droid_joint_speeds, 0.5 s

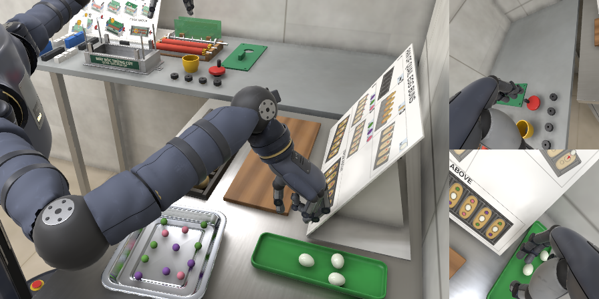R joints 88 67 -74 92 66 -86 54, 574 -439 88, -11 7 -99, 85 -51 -13, 33, tips 15 23 124, 24 70 125, 7 71 125, -10 40 66, -22 39 59. L joints 105 60 -65 109 82 -99 46, 500 280 255, 0 0 -100, -100 0 0, 96, tips 15 12 123, 21 -106 124, 4 -106 125, -13 -107 122, -28 -104 102. Torso joints 632. Camera 291 -941 605, 24 79 -56, 96 -30 -1

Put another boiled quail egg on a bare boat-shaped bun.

[-0.02, 0.00, -0.08, -0.29, -0.03, -0.01, 0.17, 0.66, 0.000, 0.000, 0.000, 0.000, 0.000, 0.000, 0.000, 0.000, 0.000, 0.000, 0.000, 0.000, 0.000, 0.000, 0.000, 0.01, 0.00, 0.00, -0.01, 0.01, -0.01, 0.00, 0.00, 0.000, 0.000, 0.000, 0.000, 0.000, 0.000, 0.000, 0.000, 0.000, 0.000, 0.000, 0.000, 0.000, 0.000, 0.000, -0.005]
